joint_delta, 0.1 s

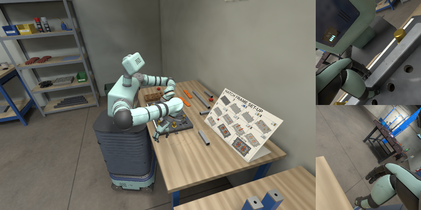R joints 135 94 -116 119 -131 156 -57, 361 -379 138, -1 0 -100, -82 -58 0, 45, tips 12 10 104, 18 68 105, 3 68 106. L joints 81 41 -62 122 142 -98 -37, 294 25 18, 1 -4 -100, 94 34 0, 22, tips 13 -20 105, 18 -55 105, 4 -55 106. Torso joints 162. Base. Camera 427 -992 762, -11 83 -54, 99 9 -5

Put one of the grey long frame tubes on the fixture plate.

R500500500499500500500501t500499500i500500500m500501500 L505501502500506500502502t500501500i500498500m500498500 B500500500
